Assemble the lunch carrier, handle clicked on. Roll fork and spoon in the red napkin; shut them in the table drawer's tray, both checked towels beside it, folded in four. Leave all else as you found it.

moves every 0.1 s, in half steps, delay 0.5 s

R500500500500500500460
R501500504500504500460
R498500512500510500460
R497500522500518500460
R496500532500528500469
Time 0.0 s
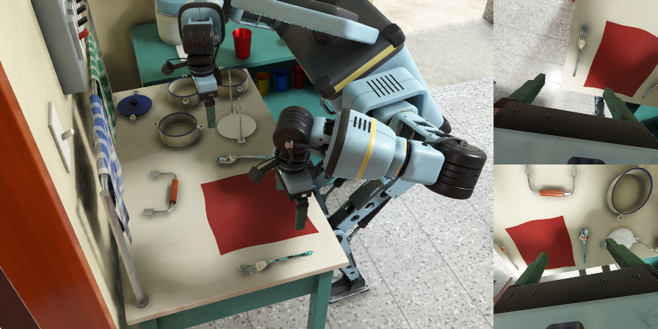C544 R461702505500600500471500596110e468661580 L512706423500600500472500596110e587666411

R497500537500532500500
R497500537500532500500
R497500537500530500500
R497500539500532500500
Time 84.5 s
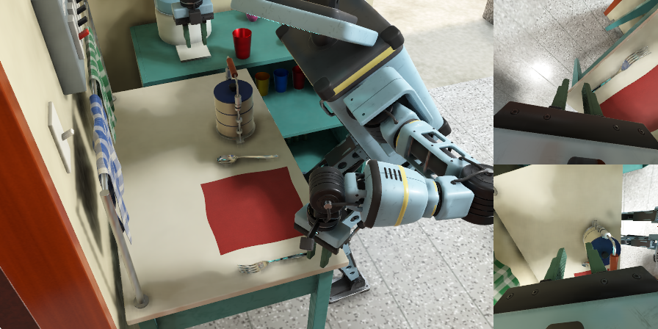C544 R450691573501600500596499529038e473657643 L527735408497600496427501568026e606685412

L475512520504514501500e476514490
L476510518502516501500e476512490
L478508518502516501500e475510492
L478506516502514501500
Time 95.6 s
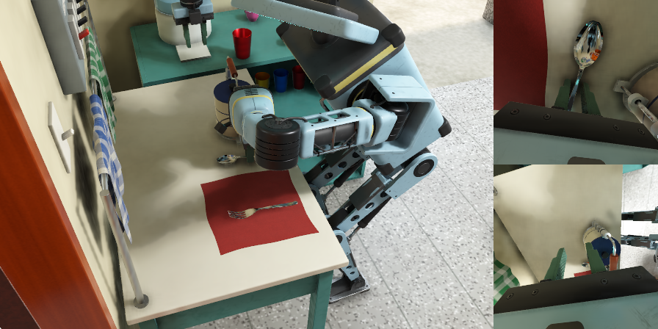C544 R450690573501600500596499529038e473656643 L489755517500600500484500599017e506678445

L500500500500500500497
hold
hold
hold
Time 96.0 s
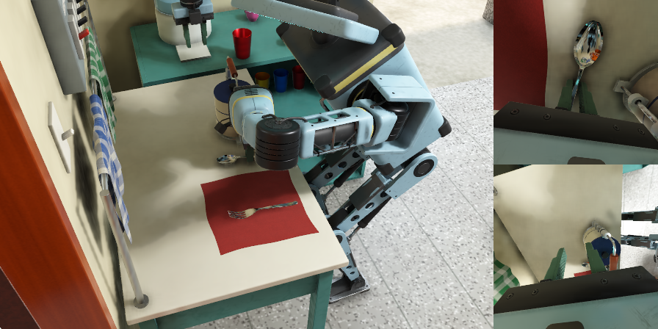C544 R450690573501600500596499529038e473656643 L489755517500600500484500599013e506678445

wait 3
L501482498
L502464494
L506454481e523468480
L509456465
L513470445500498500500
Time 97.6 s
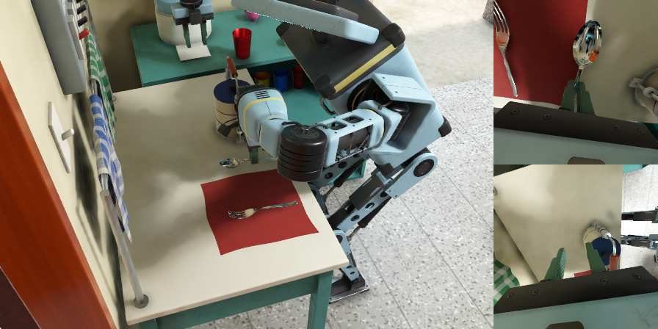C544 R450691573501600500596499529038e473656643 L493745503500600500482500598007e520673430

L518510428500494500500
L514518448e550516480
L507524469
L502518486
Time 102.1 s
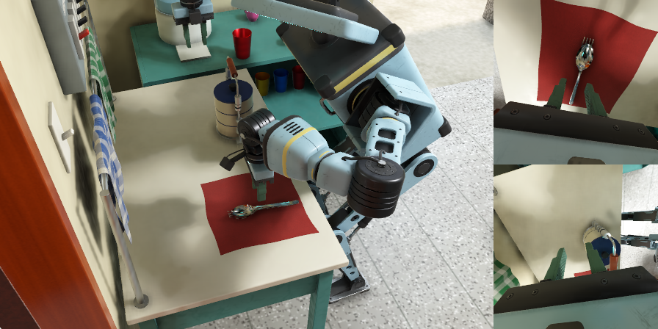C544 R450690573501600500596499529038e473656643 L496736463500600500474500597036e552677410

R502444501e483494480 L500444500e493504502
R500454500e493482488 L500452500e493498502
R500468500e500474494 L500466500e495496503
R500470500e502470499 L500470500e497496503
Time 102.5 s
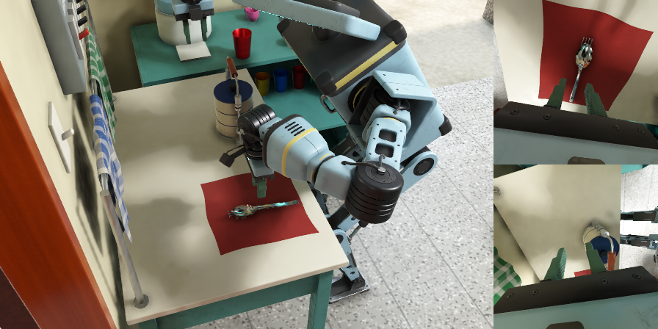C544 R451687573500600500596500529038e470659642 L496733463500600500474500597036e552680410

R498470499e504466499 L500472500e496498505
R498480499e504470501 L500482500501500498500e496506507
R498496499 Le494518506
hold
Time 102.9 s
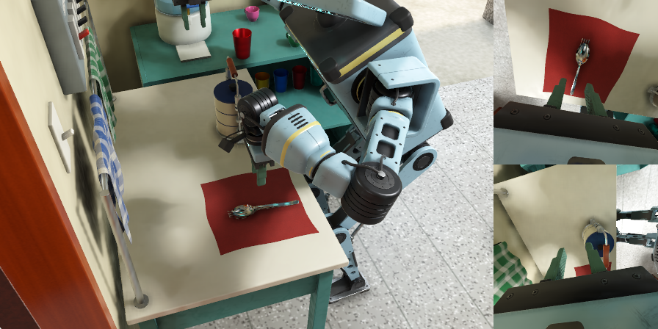C544 R451676573500600500596500529038e467657639 L495722463499600500474500597036e551680410

R499504502501500498500
hold
hold
hold
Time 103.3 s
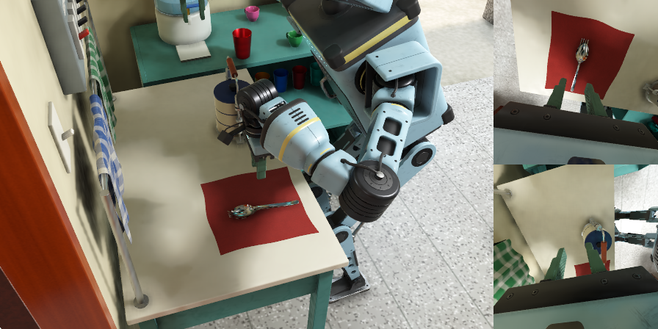C544 R451670573500600500596500529038e468650639 L495716463499600500474500597036e550680411

L500500500 B498504500
B495510500
B491516500
R504496495 B488522500
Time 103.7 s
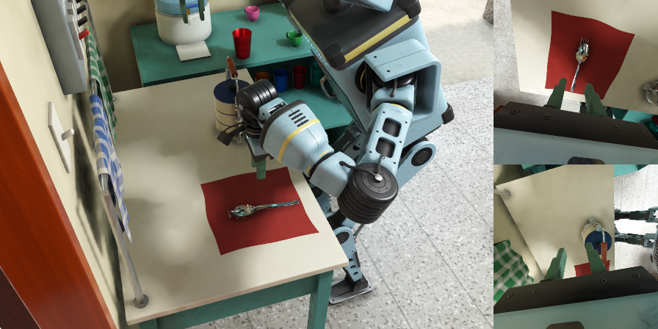C544 R450671573501600500596499529038e467651639 L495716463499600500474500597036e549682411

B486527500
B484530500
B483533500
B482535500
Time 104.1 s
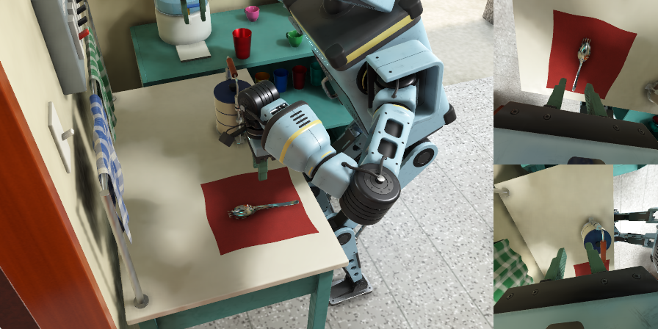C544 R451671572501600500596499529038e469651638 L496716462500600500474500597036e551682410

B482535500
B482534500
B482533500
B484530500
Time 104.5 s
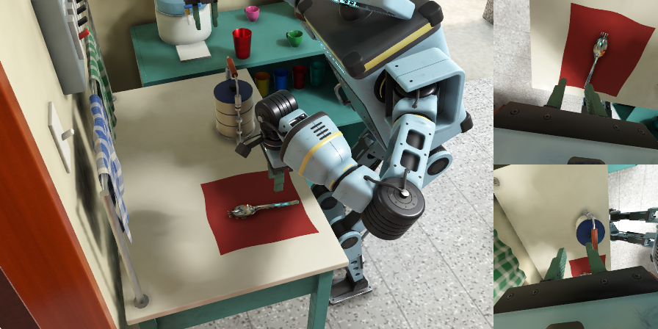C544 R460671563501600500596499529038e478650629 L506716452500600500474500597036e560682401

B486526500
B489521500
B492516500
B495511500
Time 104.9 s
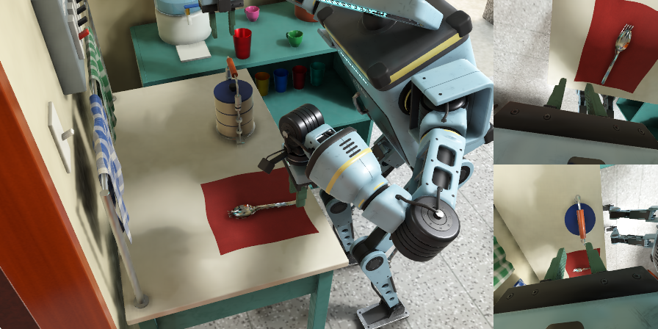C544 R474671549501600500596499529038e490650616 L519716438499600500474500597036e572682389

hold
hold
hold
L499500502
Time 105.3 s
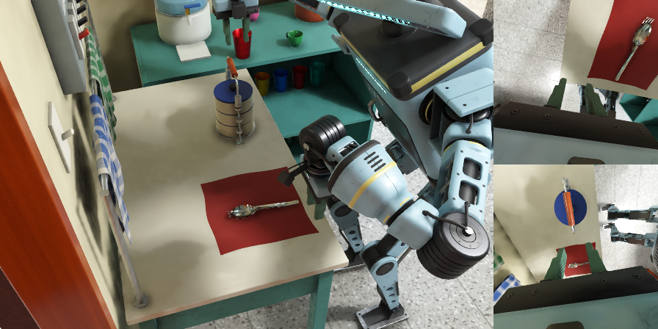C544 R482670540501600500596499529038e499650607 L527716430499600500474500597036e581682379

hold
hold
hold
hold
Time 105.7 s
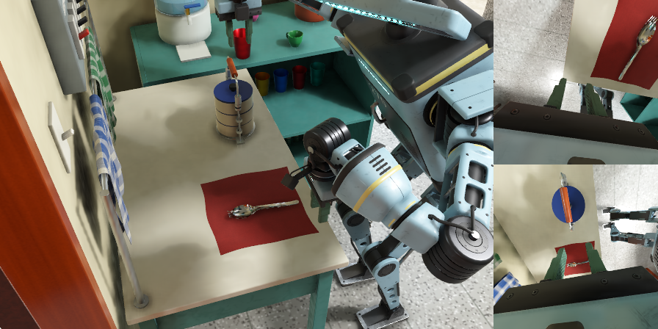C544 R484671538501600500596499529038e501650604 L529716428499600500474500597036e583682377

R507506490500492500497e503492497 L489502507500500500497e491492503
R516512476500484500500e504482493 L476504516500500500497e477486508
R524518461500476500500e504474487 L463506526e457490516
R531522453500470500500e504472480 L453508532
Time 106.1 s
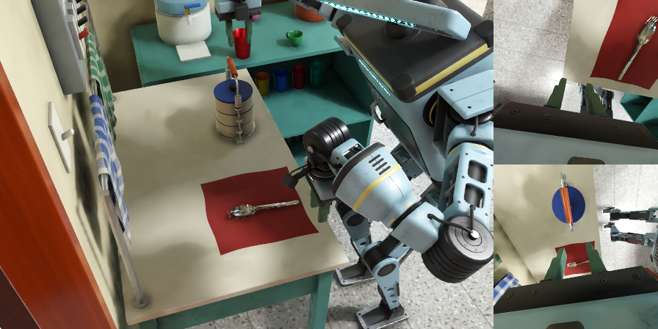C544 R484670538501600500596499529038e501650605 L529716428499600500474500597036e583682377

R532526449500468500500e502474473 L450510535
R535526448500466500500e494488465 L450510535
R535526448500466500500e488502463 L449510537
R535526448498466499500e487506460 L447510536e451492531
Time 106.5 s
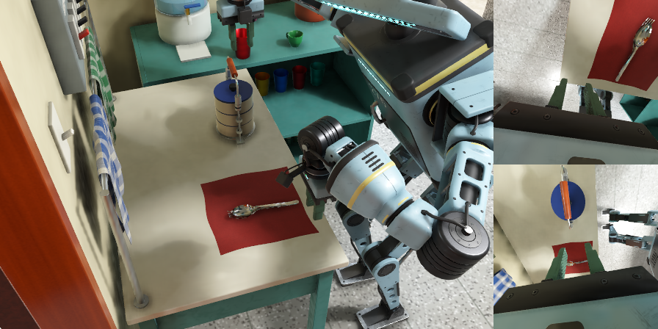C544 R486672535501600500593499537035e502649604 L526717431500600500474500597033e581681378

R532528451498466499500e489508461 L447510536e455482532
R530528455499466502500 L450508535e457486533
R526532462500466500500 L450508535
R522538469498466499500 L450508535
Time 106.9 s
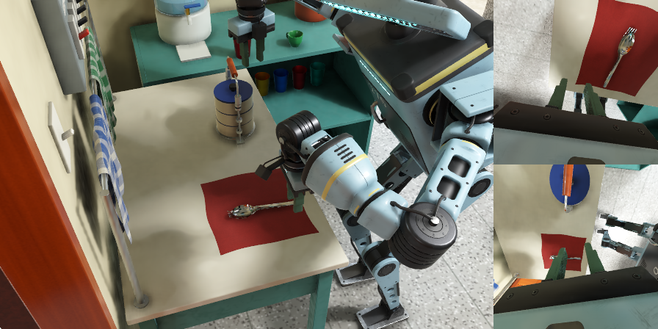C544 R493677525500600501583499556035e502644598 L516719437500600500474500597033e569681384

R515544479498468499500 L449510537
R513544485500468500500 L449510537500500500500
R512546487500466500500 L449510537
R512546487500466500500 L450510535
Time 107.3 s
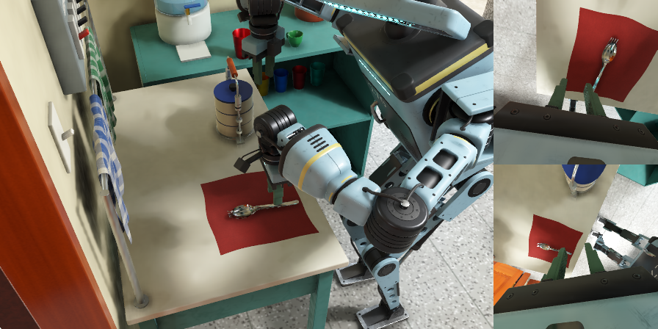C544 R500683514500600501566500575035e499645589 L505721445500600500474500597033e558679391

R510548486500466500500 L450510535
R510548488500466500500 L451510537
R512546489500468500500 L453514538
R512546487500468500500e493524488 L455516538
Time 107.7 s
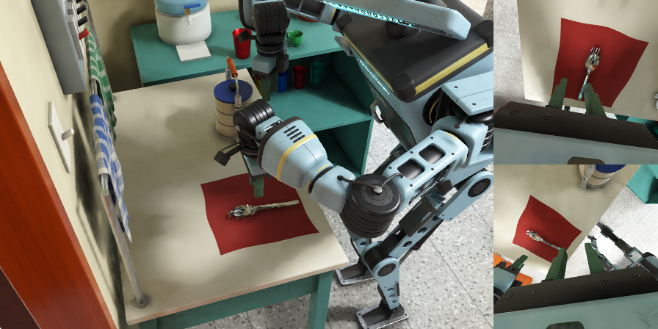C544 R504693509500600500542500591035e496650584 L493723454500600500474500597033e549679400

R512548487500466500500e493524488 L459520540
R510548486498466499500 L462522543
R510548488500466500500 L466528544e477504554
R510548488500468500500 L466526544
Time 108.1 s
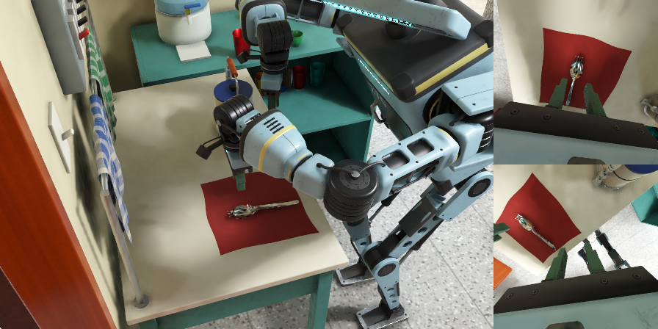C544 R506704506500600500517500599035e494657581 L482726462500600500474500597033e541680411

R509558490500474500500 L468528544
R506568494500482500500 L467530546
R503576497 L467530546
R501580498 L468528544
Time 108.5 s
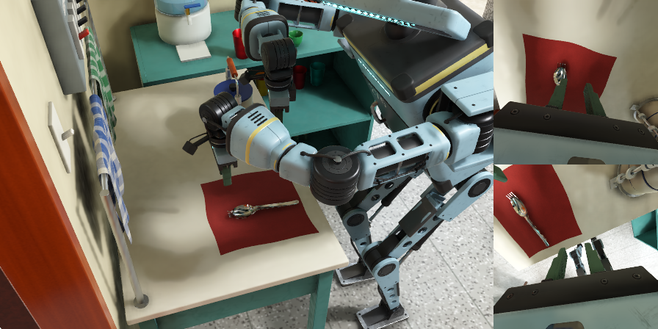C544 R508713503500600500495500600035e493663579 L474730470500600500474500597033e535681423

R501568498 L475522534
R500548500 L482516526
R500526500 L490508512
R500508500
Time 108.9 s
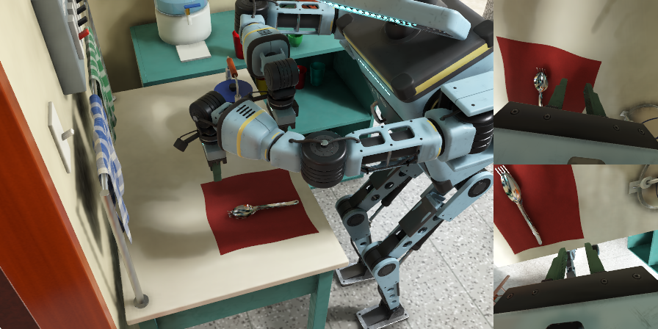C544 R510728501500600501474499597035e492670576 L466737481500600500474500597033e530683437

hold
hold
hold
hold
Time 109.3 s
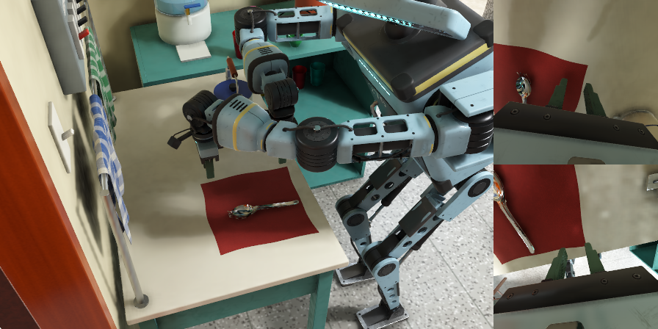C544 R510741501500600501474499597035e492679575 L461741488500600500474500597033e529684451

Re499484502
Re500460494
R500500500500498500500e501450490
Re504448489
Re505452491
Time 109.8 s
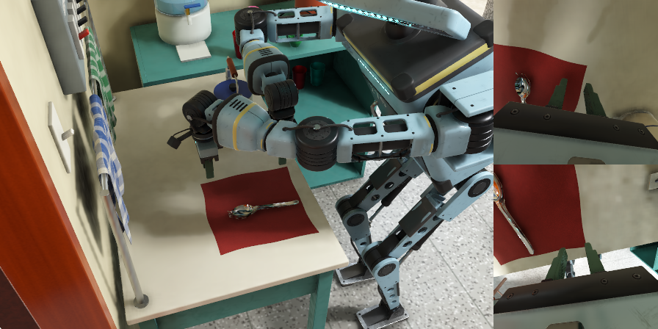C544 R511741501500600501474500597035e492679575 L461741488500600500474500597033e529684451

R500500500
hold
hold
hold
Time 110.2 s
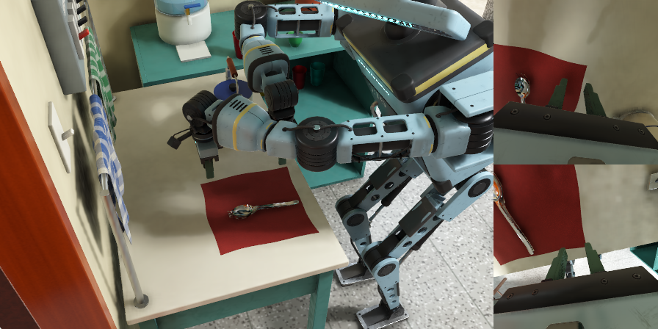C544 R510741501500600501474500597035e492673574 L461742488500600500474500597033e529685451

R500508500 L500508500
R500518500 L500518500
R500530500 L500532500
R500538500 L500538500
